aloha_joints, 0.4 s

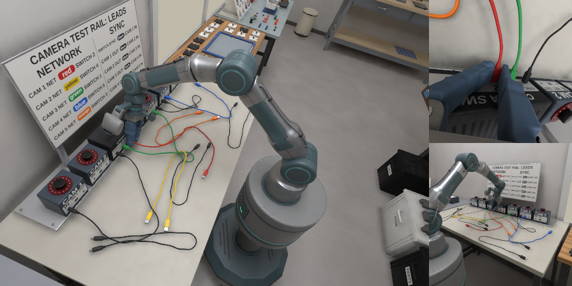R joints 21 43 79 22 61 -9, 659 -150 49, 10 32 -94, 37 87 33, 13. Torso joints 56. Base. Camera 484 512 842, -16 -65 -74, -98 5 17
[0.362, 0.755, 1.379, 0.391, 1.061, -0.163, 0.15, 0.056, 0.000, 0.000, 0.000]

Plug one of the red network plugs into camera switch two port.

[0.373, 0.768, 1.362, 0.425, 1.069, -0.188, 0.00, 0.056, 0.000, 0.000, 0.000]
